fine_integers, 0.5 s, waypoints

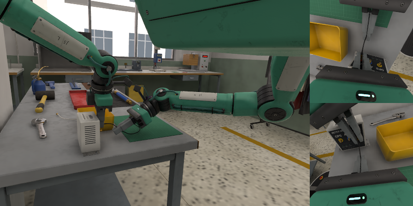R 545 -50 27, 17 85 -49, 98 -20 -2, 1. L 556 7 62, 24 -3 -97, -95 19 -24, 7. Base. Camera -74 249 296, 78 -58 -23, -59 -81 5
54535,-4964,2702,-17623,-14287,-10100,97,55564,731,6163,-18825,22882,-2644,743,0,0,0

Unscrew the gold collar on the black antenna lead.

54599,-4949,2670,-17623,-14276,-10097,0,55607,846,6036,-18389,22299,-3880,1843,1,10,3
